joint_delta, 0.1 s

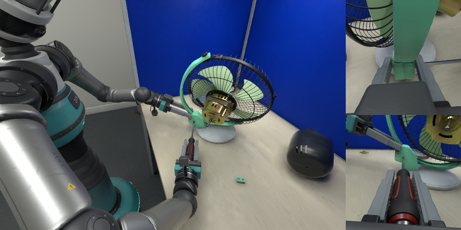R joints 58 60 -105 87 -145 -48 24, 437 -120 66, 46 89 -1, 89 -46 3, 30. L joints 18 33 -40 118 7 -43 33, 495 38 90, 84 -42 -35, -45 -89 0, 38. Torso joints 157. Camera 256 -515 507, 22 78 -58, 95 -30 -3

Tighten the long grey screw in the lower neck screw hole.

R462503559496448509236470 L502502496500506506497488
